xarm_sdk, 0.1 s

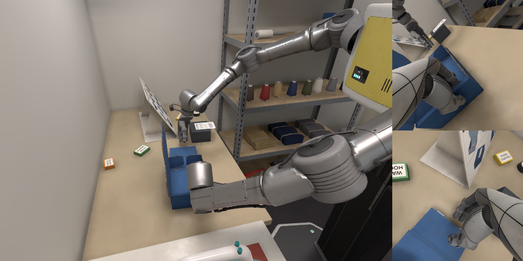R 703 -370 66, 0 49 -87, 19 -86 -48, 37, tips 14 24 134, 25 77 135, 7 77 135, -11 78 132. L 644 12 51, 7 0 -100, 6 100 0, 3, tips 17 -39 133, 26 -60 136, 6 -58 134, -11 -55 131. Base. Camera 691 599 700, -5 -86 -51, -100 6 0
right.set_servo_cartesian([702.9, -370.3, 66.5, -151.3, -5.4, 9.4])
right.set_gripper_position(299)
right.move_thumb(14.2, 24.4, 134.4)
right.move_index(24.9, 76.9, 135.5)
right.move_middle(6.7, 77.4, 135.2)
right.move_ring(-11.2, 78.2, 131.6)
left.set_servo_cartesian([643.5, 11.5, 51.3, 179.9, 4.0, 176.5])
left.set_gripper_position(26)
left.move_thumb(16.7, -39.2, 133.5)
left.move_index(25.7, -59.5, 136.1)
left.move_middle(6.4, -57.7, 134.3)
left.move_ring(-10.9, -55.2, 131.3)
base.move(0.0, 0.0, 0.0)

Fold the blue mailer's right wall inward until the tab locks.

right.set_servo_cartesian([706.3, -384.6, 65.0, -151.8, -4.4, 9.5])
right.set_gripper_position(302)
right.move_thumb(14.6, 24.3, 134.5)
right.move_index(24.9, 77.1, 135.5)
right.move_middle(6.2, 77.7, 135.7)
left.set_servo_cartesian([643.4, 11.2, 45.2, 179.8, 4.0, 176.3])
left.set_gripper_position(0)
left.move_thumb(22.7, -78.1, 112.5)
left.move_index(20.0, -34.7, 123.8)
left.move_middle(5.8, -48.6, 130.0)
left.move_ring(-11.3, -49.7, 128.5)
base.move(-0.1, 0.2, 0.0)
